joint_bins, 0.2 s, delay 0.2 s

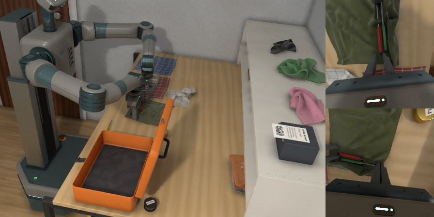R joints 95 33 -105 114 -90 70 -100, 539 -95 15, 0 13 -99, 0 -99 -13, 3. L joints 90 27 -97 106 88 -83 -11, 562 79 16, 0 0 -100, -100 1 0, 24. Torso joints 586. Base. Camera 875 -1472 1068, -11 81 -57, 98 18 6

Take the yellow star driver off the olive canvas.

128 128 128 128 128 128 128 14 128 128 128 128 128 128 129 2 128 128 128 128
